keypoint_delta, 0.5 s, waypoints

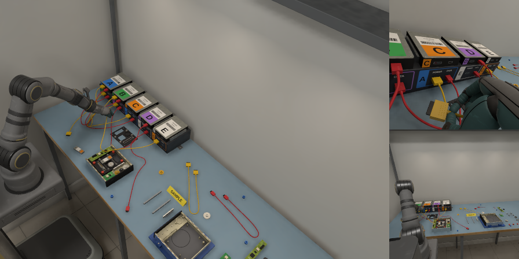R -336 1130 1154, 9 92 39, 98 -1 -20, 0, tips 15 32 91, 16 43 92, 5 37 53. Base. Camera 1203, 7 72 70, 99 -10 0

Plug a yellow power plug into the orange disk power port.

R502492461546495501537497483t501507497i501495497m500501499 B500500500
